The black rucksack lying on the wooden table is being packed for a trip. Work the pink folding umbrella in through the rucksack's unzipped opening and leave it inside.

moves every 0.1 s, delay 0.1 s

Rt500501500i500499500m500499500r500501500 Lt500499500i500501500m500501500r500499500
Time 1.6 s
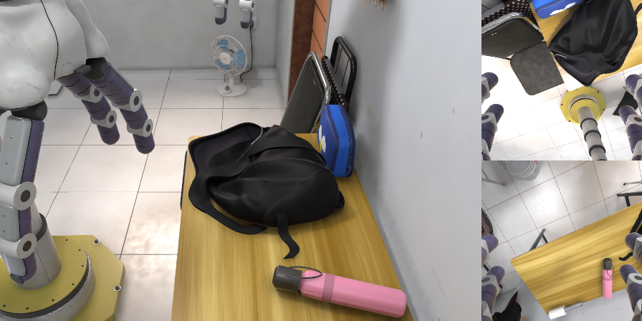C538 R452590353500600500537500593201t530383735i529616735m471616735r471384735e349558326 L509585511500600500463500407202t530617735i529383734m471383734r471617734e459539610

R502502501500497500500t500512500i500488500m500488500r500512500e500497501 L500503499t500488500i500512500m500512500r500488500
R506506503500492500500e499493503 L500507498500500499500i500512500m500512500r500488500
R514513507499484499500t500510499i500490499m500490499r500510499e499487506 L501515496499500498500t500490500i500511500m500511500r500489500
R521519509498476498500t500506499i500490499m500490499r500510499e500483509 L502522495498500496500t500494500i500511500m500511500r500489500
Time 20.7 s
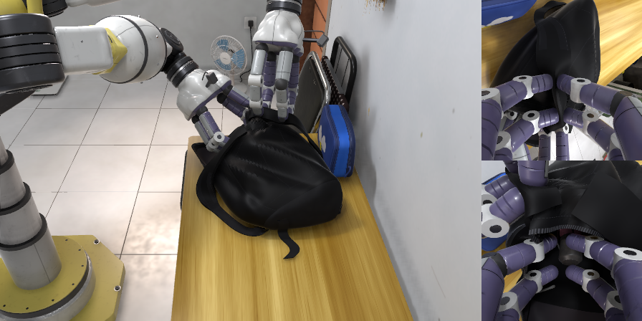C538 R508672487568559456433526430013t530481734i529519734m471519734r471481735e411579421 L521643481489582443473443423002t529503728i529475728m471485722r471513724e472587631

Re501504499
hold
hold
hold
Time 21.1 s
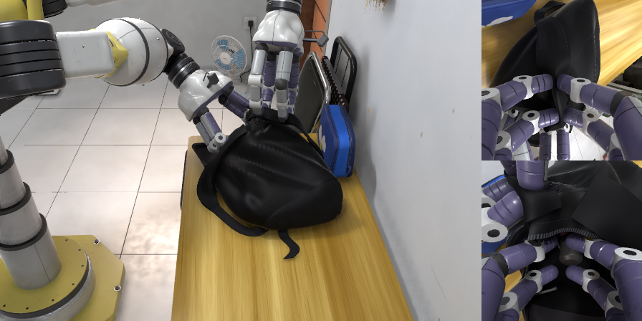C538 R509672487568558456433526430012t530481735i529519734m471519734r471481735e412581420 L521644481489582443473443423002t529503728i529475728m471485722r471513724e472586631

R500500500i500499501
Rt500501500r500500499
hold
hold
R497498503501500500500m500499500
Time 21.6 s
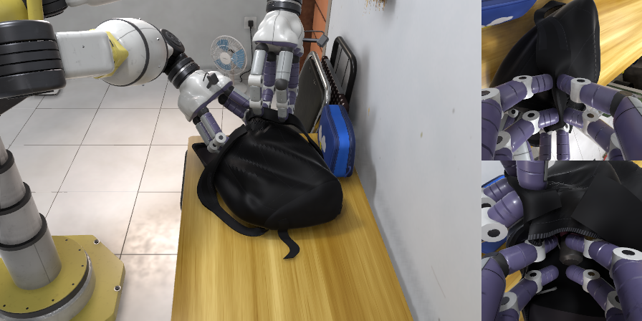C538 R509672487568558456433526430011t530482735i529518735m471519734r471482734e412581421 L521644481489582443473443423002t529503728i529475728m471485722r471513724e472586631

R494495506502500500500t500499499
R489491512503499500500i500500499
R484487517504499500500r500500501
R479483520505499501500
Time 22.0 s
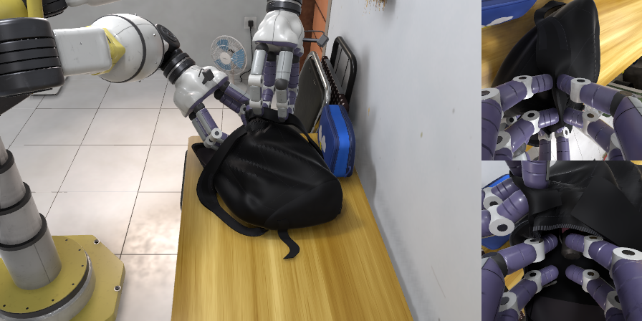C538 R505669490569559459434528430011t530481734i529518735m471519734r471481734e412580420 L521644481489582443473443423002t529503728i529475728m471485722r471513724e472586631

R476480520506499503500i500501500
R475478514505499506500t499499501 L499501500501500500500
R474475507503500509500 L499503500502499499500
R472473500502501512500t500500501 L499506501504499498500
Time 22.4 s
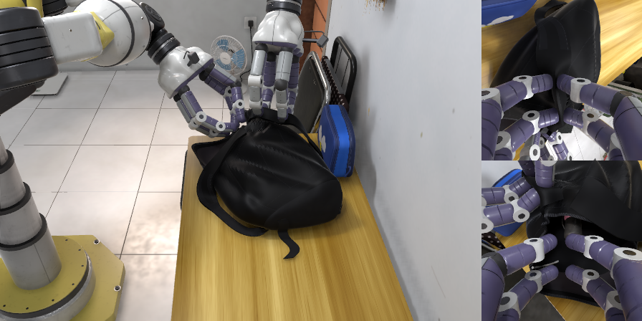C538 R494660498567566465434530431012t529480734i529519734m471518734r471481735e410575417 L520644481490582444473444422002t529503728i529475728m471485722r471513723e472586631

R472471495500502515500t501501500 L497511502507499497500
R471470492499502517500 L496517503510499495500
R471472492499502518500 L496520504512499493500
R473474492499502516500e494482498 L495522504514499492500e499479484
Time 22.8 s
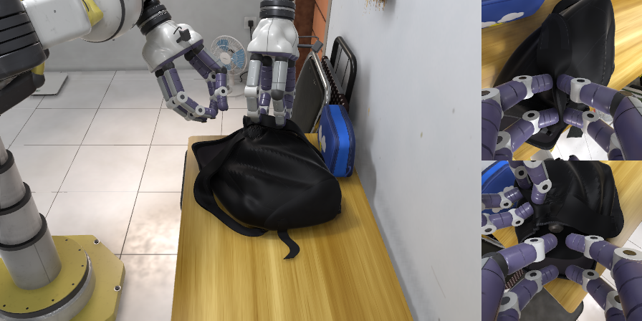C538 R481648496551579465429516432012t530481735i529519734m471518734r471481735e408568412 L519650483495589454471454416002t529503728i529475728m471485722r471513723e472583628

R478477493499502514500e490472502 L495523504514498492500
R483483495499502511500e492478504 L496521504513498493500
R490489498500501507500e496490502 L497517504511499494500
R496496498500501504500 L497514503509499496500
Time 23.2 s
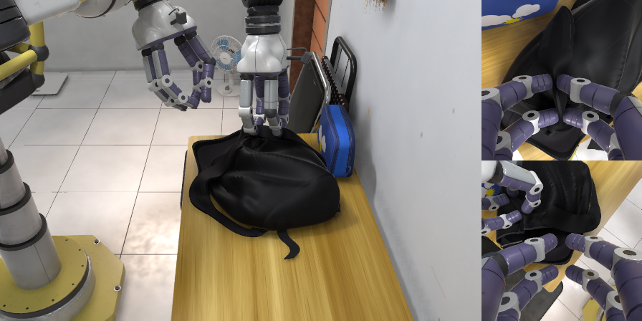C538 R471640493536586464426503433012t530481735i529519734m471518734r471481735e405559411 L518660485506595471469474408002t529502728i529475729m471485722r471513723e473576621

L498508501506499497500
R499500501
hold
hold
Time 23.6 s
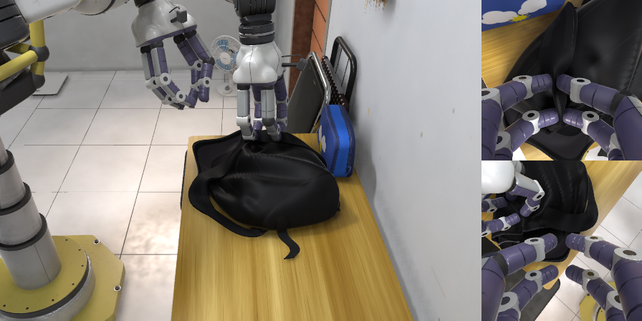C538 R470640493534587464425502433012t530481735i529519734m471518734r471481735e404559412 L518663486510597478469482407002t529502728i529475729m471485722r471513723e473574617

L499500500
hold
hold
Rt500488500i500512500m500512500r500488500 Lt500541507i500487507m500474514r500529513
Rt500484500i500516500m500517500r500483500 Lt500552506i500479507m500464515r500539514
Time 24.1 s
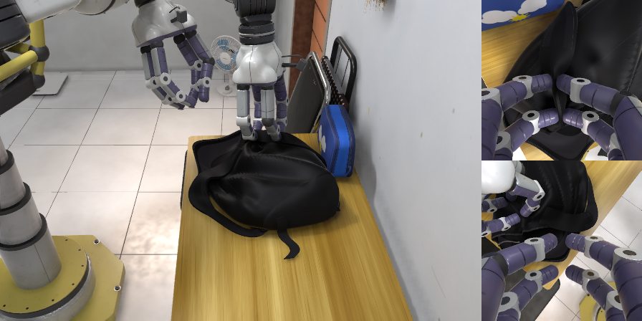C538 R470640493534587464425501433013t530481735i529519734m471519734r471481735e404559412 L518663486510597478469482407003t529503728i529475729m471484723r471513724e473574617

Lt500549505i500477507m500462513r500539512
Ri500507500 Lt500509500i500492501m500490501r500510501
Lt500491500i500501499m500505497r500495498
Rt500499500 Lt500488500i500504499m500509497r500491498
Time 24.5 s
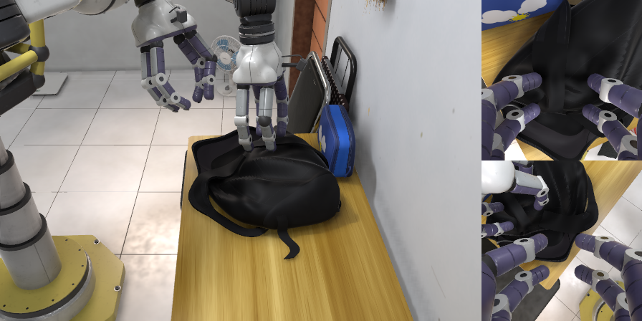C538 R470640493534587464425501433043t530465735i529535734m471535734r471465735e404559412 L518663486510597478469482407069t529551734i529455736m471451737r471548736e473574617

Lt500494500m500505499r500495499
hold
hold
Lm500501500
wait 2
L500497501
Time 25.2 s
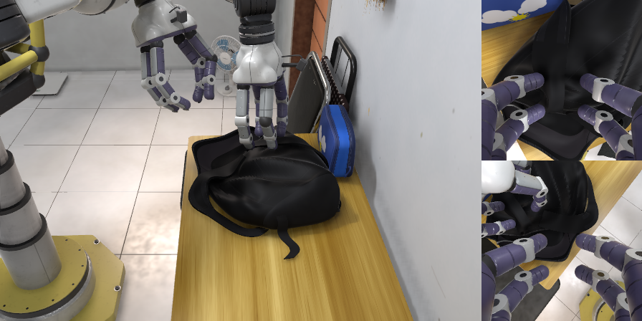C538 R470640493534587464425501433045t530465735i529535734m471535734r471465735e404559412 L518663486510597478469482407057t529542734i529458735m471458735r471542735e473574617

L501492503
L502483506
R500500500 L504474509
L506464513
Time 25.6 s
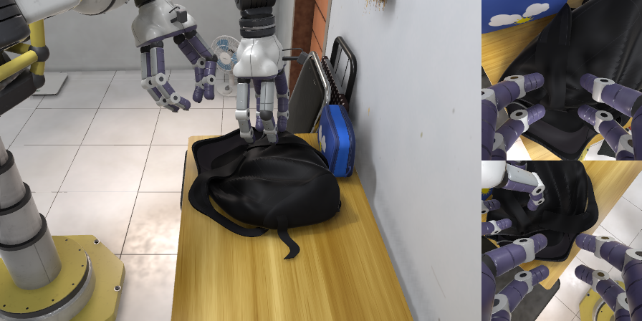C538 R471640493534587464425501433045t530465735i529535734m471535734r471465735e404559412 L518658488510597478469482407057t529542734i529458735m471458735r471542735e472572618

L507457515
L506457515e493482506
L506460514e493482505
L504470511
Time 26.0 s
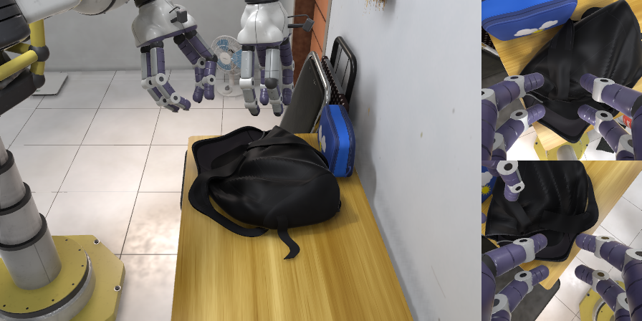C538 R471640493534587464425501433045t530465735i529535734m471535734r471465735e404559412 L521640494510597477469481407057t529542734i529458735m471458735r471542735e469567623

L504481508
L503491504
L501496501
hold
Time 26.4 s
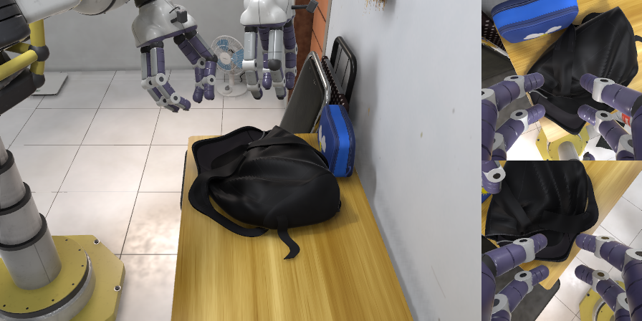C538 R471640493534587464425501433045t530465735i529535734m471535734r471465735e404559412 L522633497510597477469481407057t529542734i529458735m471458735r471542735e468563624

hold
hold
hold
hold
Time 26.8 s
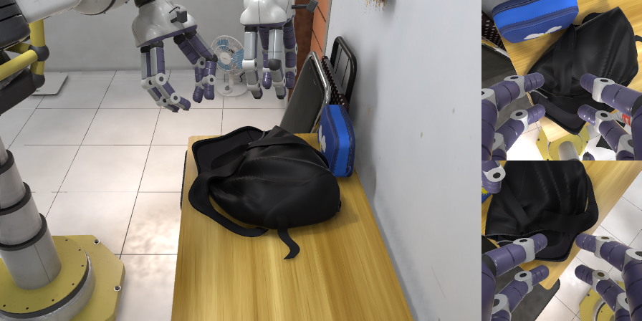C538 R471640493534587464425501433045t530465735i529535734m471535734r471465735e404559412 L522633497510597478469482407057t529542734i529458735m471458735r471542735e468563624

hold
hold
hold
hold
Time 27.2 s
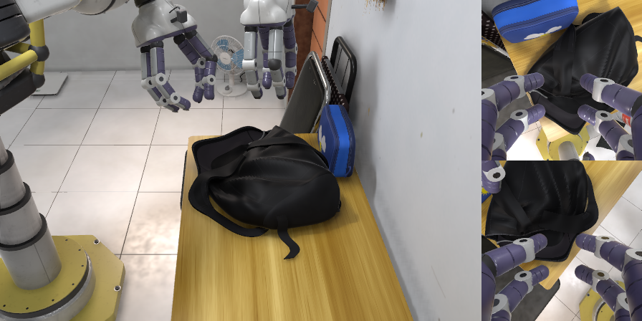C538 R470640493534587464425501433045t530465735i529535734m471535734r471465735e404559412 L522633497510597478469482407057t529542734i529458735m471458735r471542735e468563624

done
